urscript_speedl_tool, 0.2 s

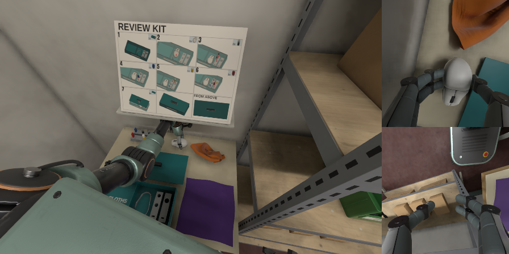R 304 717 -19, 11 98 15, -91 4 41, 39, tips 0 -29 146, 12 27 147, -12 27 147. L -62 746 527, 11 99 0, 7 0 -100, 47, tips 0 55 146, 12 -8 143, -12 -9 143. Base. Head 22 50. Camera 1596, 0 77 64, 100 0 0

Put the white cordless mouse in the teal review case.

speedl(in_tool([-0.001, 0.000, 0.001, 0.00, 0.00, 0.00]), a=5) # right
rq_move(176) # right
set_thumb([0.000, 0.000, 0.000]) # right
set_index([0.000, 0.000, 0.000]) # right
set_middle([0.000, 0.000, 0.000]) # right
speedl(in_tool([-0.026, 0.057, -0.040, 0.08, 0.16, 0.36]), a=5) # left
rq_move(191) # left
set_thumb([0.000, 0.000, 0.000]) # left
set_index([0.000, 0.000, 0.000]) # left
set_middle([0.000, 0.000, 0.000]) # left
set_base([0.000, 0.000, 0.00])
set_head([0.00, 0.00])
